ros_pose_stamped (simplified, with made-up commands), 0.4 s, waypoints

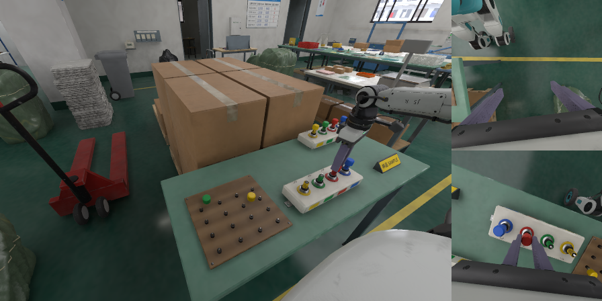R 304 -671 100, 0 0 -100, -5 100 0, 28. L 417 342 281, 0 0 -100, 0 100 0, 128. Base. Camera 141 -50 528, 66 -46 -59, -58 -82 0
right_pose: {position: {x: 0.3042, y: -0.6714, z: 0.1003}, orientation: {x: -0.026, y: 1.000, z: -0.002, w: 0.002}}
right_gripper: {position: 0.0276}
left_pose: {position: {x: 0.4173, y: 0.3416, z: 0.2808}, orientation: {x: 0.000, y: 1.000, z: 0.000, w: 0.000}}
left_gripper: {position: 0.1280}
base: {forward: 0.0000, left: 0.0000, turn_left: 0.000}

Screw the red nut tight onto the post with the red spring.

right_pose: {position: {x: 0.3041, y: -0.6715, z: 0.1003}, orientation: {x: -0.024, y: 1.000, z: -0.002, w: 0.001}}
right_gripper: {position: 0.0376}
left_pose: {position: {x: 0.4172, y: 0.3419, z: 0.2805}, orientation: {x: 0.000, y: 1.000, z: 0.000, w: 0.000}}
